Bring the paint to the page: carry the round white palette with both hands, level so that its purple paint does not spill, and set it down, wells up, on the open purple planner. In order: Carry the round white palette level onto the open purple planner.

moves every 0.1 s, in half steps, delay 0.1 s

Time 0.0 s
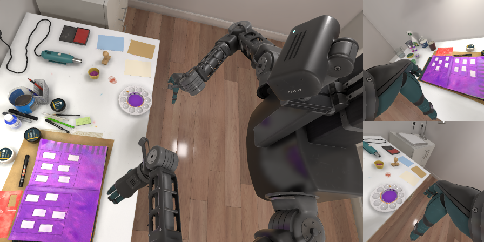C563 R544737396490599489489510599096t515488623i521606624m504606625r487607622e610685445 L500718289491599513575498566096t515512623i521394624m504394625r487393622e534642213

hold
Lm500502500
Li498500500m500519499r500511501
Li496500500m500544485r500542494
Li495500500m502554462r502563467
Lm502539457r503549448
Li498500500m502516471r502521458
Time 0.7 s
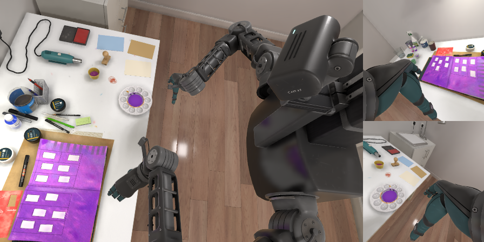C563 R544737396490599489489510599096t515488623i521606624m504606625r487607622e610685445 L500718289491599513575498566075t515512623i516395624m505449598r489452600e534642213

Lr501502478
Lm500501494
Lm500500495r500499496
Rm500498500
Ri498500500m500481499r500489501
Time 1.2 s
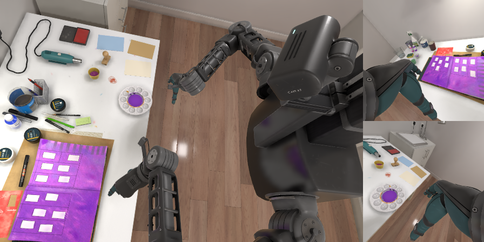C563 R544737396490599489489510599096t515488623i521606624m504606625r487607622e610685445 L500718289491599513575498566072t515512623i515394624m506457575r490460566e534642213

Ri496500500m500456485r500458494
Ri495500500m502446462r502437467
Rm502461457r503452448
Ri498500500m502484471r502481459
Rr501497481
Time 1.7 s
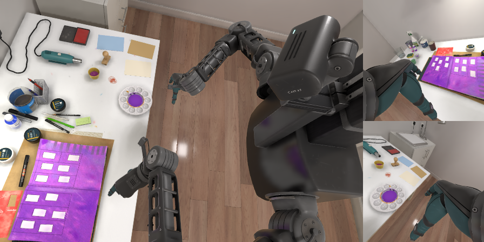C563 R544737396490599489489510599072t515488623i516604624m506545584r490540579e610685445 L500718289491599513575498566072t515512623i515394624m506457574r490460566e534642213

Rm500499494r500499493
Rm500500495r500500495
B500497500
B500488500
B500476500
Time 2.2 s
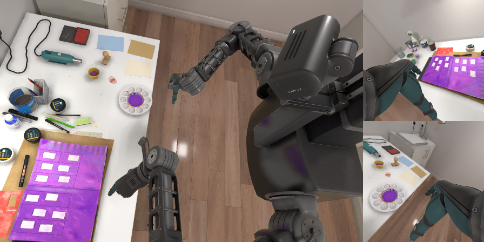C563 R544737396490599489489510599072t515488623i515606624m506543574r490540566e610685445 L500718289491599513575498566072t515512623i515394624m506457574r490460566e534642213

B499464500
B499454500
B499446501
B499440501
B499436501
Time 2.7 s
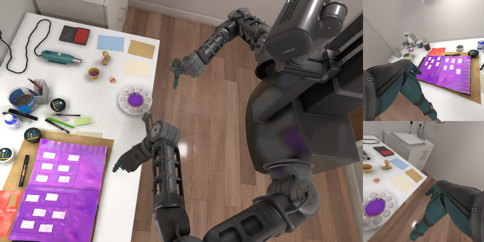C563 R546737420490599489489510599072t515488623i515606624m506543574r490540566e612685465 L502717312491599513575498566072t515512623i515394624m506457574r490460566e536642233

B498435500
B498436500
B499439501
B499445501
B499453500
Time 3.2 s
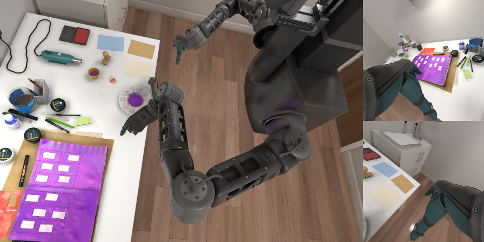C563 R549737454490599489489510599072t515488623i515606624m506543574r490540566e615685500 L504718347491599513575498567072t515512623i515394624m506457574r490460566e539642268

B500462500
B500473500
B499484500
hold
hold
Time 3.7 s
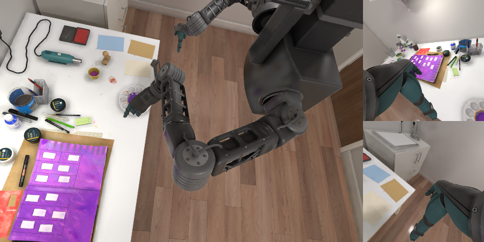C563 R550737470490599489489510599072t515488623i515606624m506543574r490540566e616685518 L506718363491599513575498567072t515512623i515394624m506457574r490460566e541642287

hold
hold
hold
hold
hold
hold
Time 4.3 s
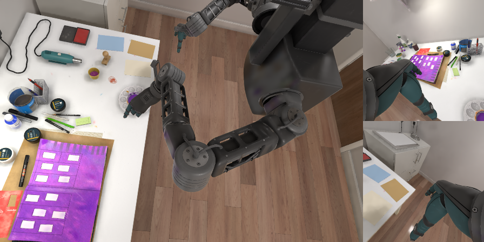C563 R550737469490599489489510599072t515488623i515606624m506543574r490540566e616685518 L506718362491599513575498567072t515512623i515394624m506457574r490460566e541642286

R494502497499496503500 L496504505503504501500
R485504490497492506500 L491508508505508501500
R476506482494484510500 L483514514509512504500
R465508474493478516500 L475520521513518506500
R460512470492474518500 L473526525516522507500
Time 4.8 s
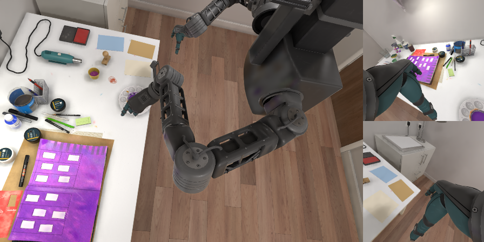C563 R546738466486598485479512597072t515488623i515606624m506543574r490540566e616685518 L503720365490598519579496561072t515512623i515394624m506457574r490460566e541643286

R458514467490472519500 L474530527518524508500
R458514467490472519500 L474532527520524507500
R458512467491472521500 L474532527520524507500
R459514464491472521500 L478536526518524508500
R460514463490472519500 L484540528518524508500
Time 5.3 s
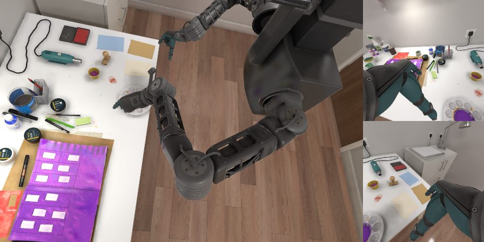C563 R534741457475593472453513587072t515488623i515606624m506543574r490540566e616686518 L496728373491592537591493541072t515512623i515394624m506457574r490460566e543649282

R462514462490472519500 L488540528518524508500
R464516461490472519500 L493542525518524508500
R465518458490472519500 L501544522518524508500
R465516460490472519500e496510493 L510544522518522508500
R474512467493478516500e495506496 L516536521516520504500e534578478
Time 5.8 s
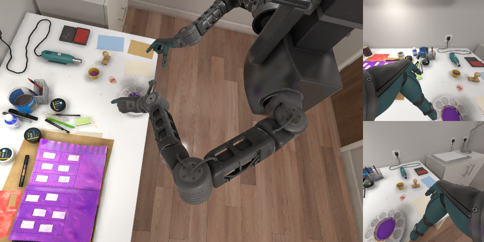C563 R524746445469584456429510570072t515488623i515606624m506543574r490540566e616689516 L495739381495584554598494518072t515512623i515394624m506457574r490460566e545658280

R481510474494482513500 L513528511511516503500e559610466
R486510476495486512500 L513526502509512504500e571616471
R483508475495486512500 L513526499509512504500e572602482
R480512470494480513500 L518528499512514505500e568580486
R480514465492478514500 L522532499513516506500e556556489
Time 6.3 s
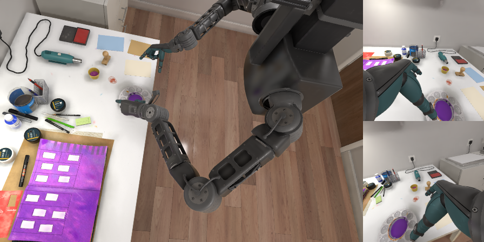C563 R518748437467578446418504556072t515488623i515606624m506543574r490540566e615692514 L499746384501578563600497503072t515512623i515394624m506457574r490460566e559683275

R486512471494484513500 L521524500512514505500e537534493
R491506480496490509500 L513514502508510502500e520518495
R495504491 L505506501504504502500e508508498
R499502498500498500500 Le502502499
hold
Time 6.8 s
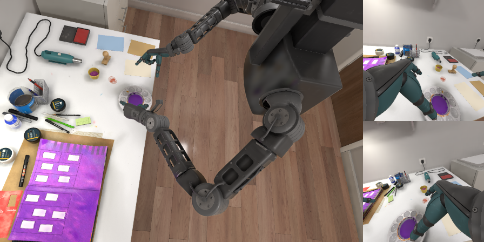C563 R516750431468573440412500547072t515488623i515606624m506543574r490540566e615695512 L503750384504573568600500494072t515512623i515394624m506457574r490460566e568691273

hold
L500502500
R500508500e502508499 L500510500e500510500
R500522500e502524499 L500522500e500524500
R500538500e500538500 L500536500e500538500
R500548500e502546499 L500548500e501546502
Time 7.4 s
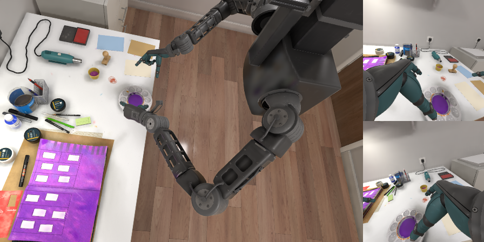C563 R516753431469573440411500546072t515488623i515606624m506543574r490540566e615697512 L502753384504573568600500494072t515512623i515394624m506457574r490460566e568694273

R500554500e502548496 L500554500e502548503
R500548500e501544497 L501548502e501544502
R500544500e500542500 L500542500e500542500
R500542500e500542500 L500542500e500542500
R500538500e500540500 L500538500e500540500
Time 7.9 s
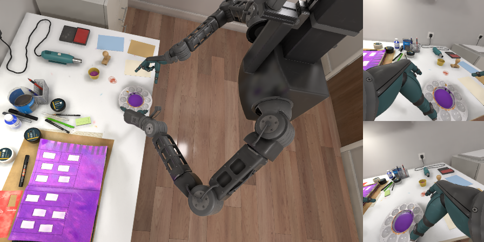C563 R516766431469573440411500546072t515488623i515606624m506543574r490540566e615710511 L503766384504573568600500494072t515512623i515394624m506457574r490460566e568706273

R500536500e500538500 L500536500e500538500
R500538500e500538500 L498538501e500538500
R500536500e499538503 L500536500e499538498
R500526500e499532505 L500526500e497532495
Le498516497
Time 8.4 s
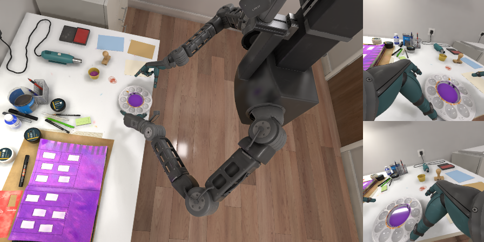C563 R516777431469573440411500546072t515488623i515606624m506543574r490540566e615720511 L503776384504573568600500494072t515512623i515394624m506457574r490460566e568717273

hold
hold
hold
hold
R501512495 L504510502
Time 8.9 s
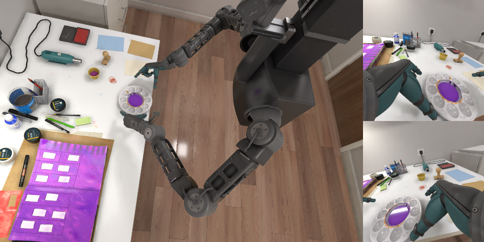C563 R516778431468573440411500546072t515488623i515606624m506543574r490540566e615722512 L502778384504573568600500494072t515512623i515394624m506457574r490460566e568719273

R503524489 L504520507e509520508
R504540484 L507532512500502500500e519536517
R503550482 L506542515e526546525
R498542480 L505538518e522542527
R494526481 L504526519e517532525
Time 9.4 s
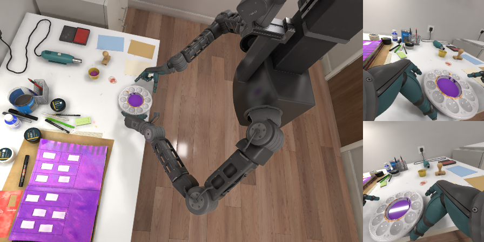C563 R516785428469573440411500546072t515488623i515606624m506543574r490540566e615728508 L504784386505573568600500493072t515512623i515394624m506457574r490460566e571725276

R490512483 L500512521e509524520
R491504484 L499504519e505516518
R493500483 L501500518e503514514
R494500485 L503500517e502512512
R496500489 L503500514502502499500e501508509
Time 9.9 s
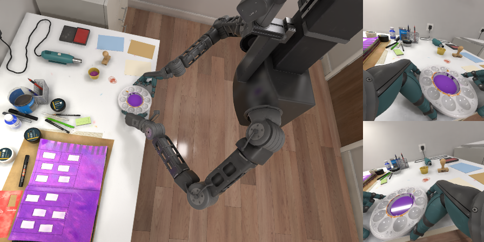C563 R514789424468573440412500547073t515488623i513608622m506543574r490540566e614732503 L504787391504573568600500494073t515512623i513392622m506457574r490460566e574731281

Ri504495502 Li504505502
Ri505494503 Li505506503
Rt500505501i504495502 Lt500495502i505505503
Ri503496502 Lt500495501i504504502
Rt500505501 Li503504502
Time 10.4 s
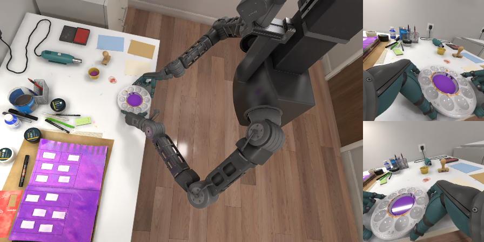C563 R514789423468574441412500548072t515489623i512609622m506543574r490540566e613733502 L504787392504573568600500495073t515511623i512390622m506457574r490460566e575732282

Rt500504501i503487505 Lt500496501i503504502
Rm500500498r500500498 Lt500496501i503506503m500500499r500500499
Rm500500497r500500497 Lm500500498r500500498
Rt501505501 Lm500500497r500500498
R501500490497496499500 Lr500500498
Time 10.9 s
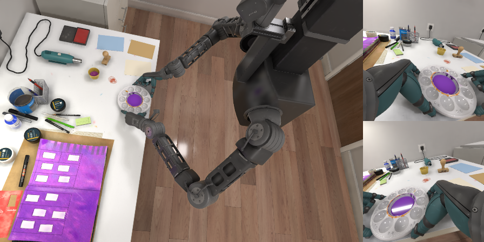C563 R514789423467574441412499548070t514491624i511608622m506543572r490540564e613733502 L503787392504573568600500495068t514507624i512391622m506457573r490460564e575732282

hold
Lm500500499
R502494492 L505494509
R502486492 L505486509e501502502
R502470492 L505470509e504502500
R500454493 L506454510e499494494
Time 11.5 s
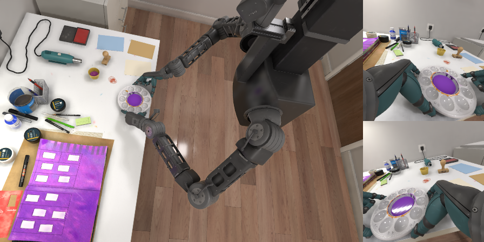C563 R514787423468573440412500548069t514491624i511608622m506543571r490540563e613732503 L504786391504573568600500495068t514507624i511391622m506457570r490460563e575733282

R499444491 L503444510e490486490
R499440491 L502440508
R501450490 L503450510
R502464492 L505464509
R502480492 L505480509
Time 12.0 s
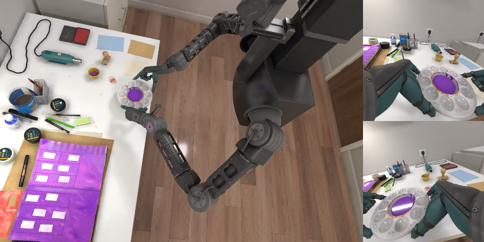C563 R514774423468574441412500548069t514491624i511608622m506543571r490540563e612728507 L504773392504573568600500495069t514507624i511391622m506457570r490460563e574730279

hold
hold
hold
Lt503497501 B500503500
B500511500
B501522500
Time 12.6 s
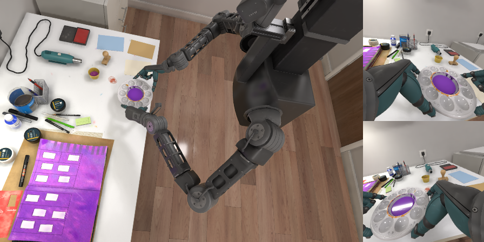C563 R514773423467574441412500548069t514492624i511608622m506543571r490540563e611727507 L504771391504573568600500495069t514508624i511391622m506457570r490460563e573729278

B501534500
R498498485 B501544500
B501553501
B501559501
B501563500
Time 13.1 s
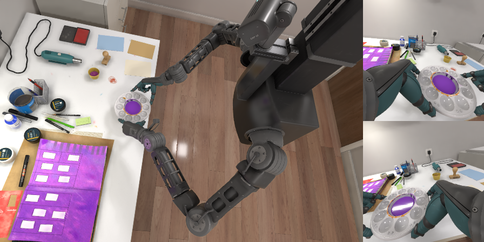C563 R512773401468574440412500548069t514492624i511608622m506543571r490540563e610727488 L502771369504573568600500495069t514508624i511391622m506457570r490460563e572729259

L504498507 B502565500
B502566500
B501563501
B501559501
B501552500
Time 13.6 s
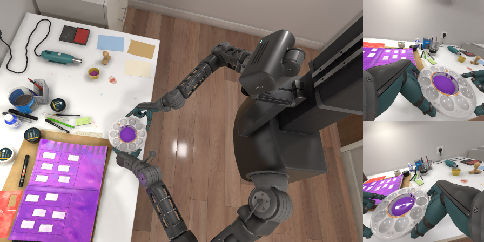C563 R509773365468573440412500548069t514492624i511608622m506543571r490540563e607727453 L499771333504573568600500495069t514508624i511391622m506457570r490460563e569729224

B501544500
B501534500
B501523500
B501512500
hold
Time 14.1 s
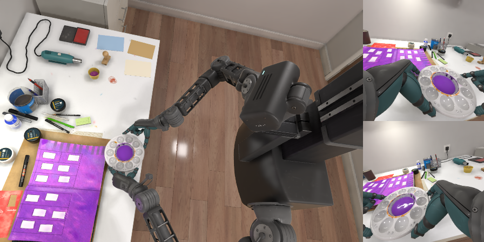C563 R507773345468573440412500548069t514492624i511608622m506543571r490540563e605727431 L497771313504573568600500495069t514508624i511391622m506457570r490460563e568729202

hold
hold
hold
hold
hold
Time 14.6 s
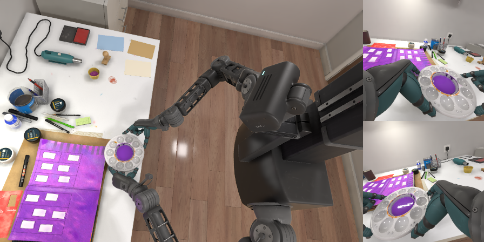C563 R507773346468573440412500548069t514492624i511608622m506543571r490540563e604727430 L497771314504573568600500495069t514508624i511391622m506457570r490460563e567729201

hold
hold
hold
hold
hold
